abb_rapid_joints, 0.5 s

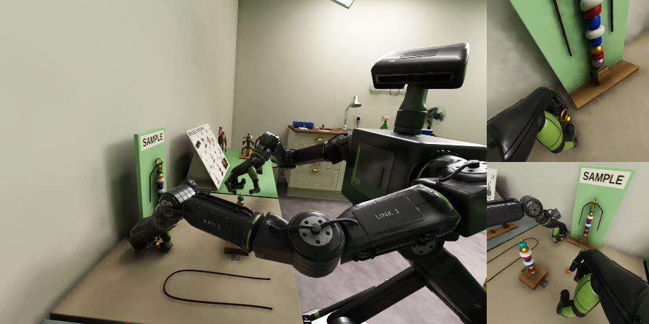R joints 53 48 -45 126 58 -73 68, 450 -91 110, -5 51 -86, 99 10 0, 25, tips 16 19 107, 16 75 108, 6 44 74, -10 40 66, -22 39 60. L joints 71 9 -61 45 61 -53 20, 693 36 -3, -6 -24 -97, -97 24 0, 14, tips 17 -26 107, 18 -65 108, 6 -44 74, -10 -40 66, -22 -39 59. Torso joints 296. Base. Camera 494 584 408, -5 -96 -26, -100 4 6
T_ROB_R: MoveAbsJ [52.5,48.2,-45.4,125.9,58.4,-72.5,68.4], vmax, fine, tool0;
T_ROB_R: g_MoveTo 24.8;
T_ROB_R: Set_thumb [15.9,19.2,106.6];
T_ROB_R: Set_index [16.3,74.6,107.6];
T_ROB_R: Set_middle [6.0,43.5,74.1];
T_ROB_R: Set_ring [-10.1,40.5,65.9];
T_ROB_R: Set_little [-21.7,39.2,59.7];
T_ROB_L: MoveAbsJ [70.7,9.4,-61.4,44.7,60.9,-53.5,20.0], vmax, fine, tool0;
T_ROB_L: g_MoveTo 13.6;
T_ROB_L: Set_thumb [17.4,-26.0,106.6];
T_ROB_L: Set_index [17.8,-65.4,107.9];
T_ROB_L: Set_middle [6.4,-43.9,74.4];
T_ROB_L: Set_ring [-9.9,-39.9,65.8];
T_ROB_L: Set_little [-21.6,-38.7,59.3];
Set_torso [295.8];
Set_base [0.0,0.0,0.0];

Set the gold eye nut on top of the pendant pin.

T_ROB_R: g_MoveTo 25.0;
T_ROB_R: Set_thumb [15.8,19.3,106.6];
T_ROB_R: Set_index [16.4,75.4,107.7];
T_ROB_R: Set_middle [6.2,43.8,73.8];
T_ROB_R: Set_ring [-10.1,40.5,66.1];
T_ROB_R: Set_little [-21.5,39.3,59.7];
T_ROB_L: MoveAbsJ [70.6,9.4,-61.4,44.9,60.7,-53.4,20.2], vmax, fine, tool0;
T_ROB_L: g_MoveTo 3.5;
T_ROB_L: Set_thumb [17.3,-32.4,106.7];
T_ROB_L: Set_index [17.9,-56.1,108.0];
T_ROB_L: Set_middle [6.4,-43.9,74.5];
T_ROB_L: Set_ring [-9.9,-39.9,66.0];
T_ROB_L: Set_little [-21.0,-38.8,58.9];
Set_base [0.0,0.2,0.0];
